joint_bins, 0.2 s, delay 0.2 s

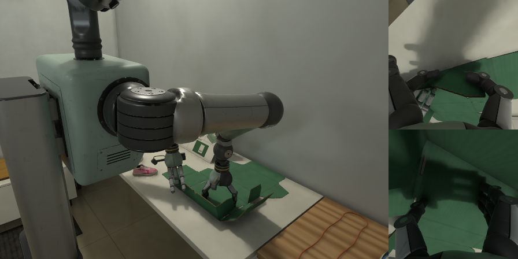R joints 86 7 -123 83 -56 0 46, 501 -33 19, 0 0 -100, -51 86 0, 104, tips 0 -61 145, 23 60 147, 0 60 147, -23 61 146. L joints 76 45 -109 113 -55 -14 31, 413 152 41, 0 -21 -98, 50 85 -18, 45, tips 0 32 129, 23 -103 129, 0 -30 130, -23 -103 129. Torso joints 813. Base. Camera -161 -653 702, 59 71 -38, 78 -63 2

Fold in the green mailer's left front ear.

128 128 128 128 128 128 128 217 128 128 128 128 128 128 128 128 128 128 128 128 132 125 124 128 131 130 76 92 128 128 128 128 128 128 128 128 128 128 128 128 128 128 128 128
